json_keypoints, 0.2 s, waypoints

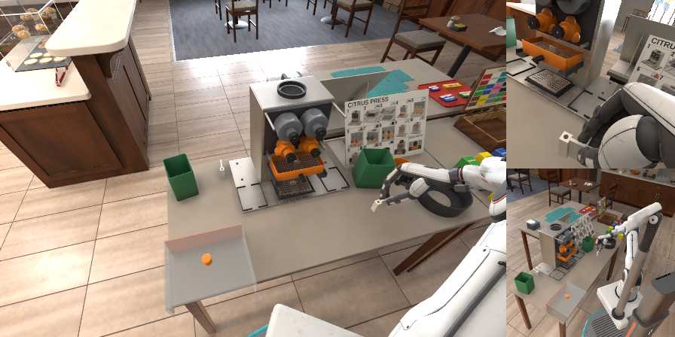R 652 -100 122, -23 31 -92, 70 71 6, 0, tips 22 55 176, 33 78 178, 10 75 178, -14 58 81, -31 59 73. Base. Camera 17 182 827, 63 23 -74, 34 -94 0
{"arm": {"points": [679.7, -136.6, 233.2, 645.0, -106.9, 121.8, 659.0, -92.5, 123.1], "thumb": [22.1, 55.2, 176.4], "index": [33.2, 78.2, 177.9], "middle": [9.7, 75.0, 178.2], "ring": [-14.3, 58.3, 80.9], "little": [-30.9, 58.5, 73.1]}, "base": [0.0, 0.0, 0.000]}

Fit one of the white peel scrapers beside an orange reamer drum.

{"arm": {"points": [654.7, -87.4, 281.9, 632.2, -60.6, 166.6, 644.0, -44.7, 169.8], "thumb": [24.8, 83.1, 165.3], "index": [30.7, 65.5, 173.1], "middle": [7.9, 61.7, 171.1], "ring": [-14.2, 60.2, 79.3], "little": [-30.5, 58.9, 72.7]}, "base": [0.0, 0.1, 0.000]}
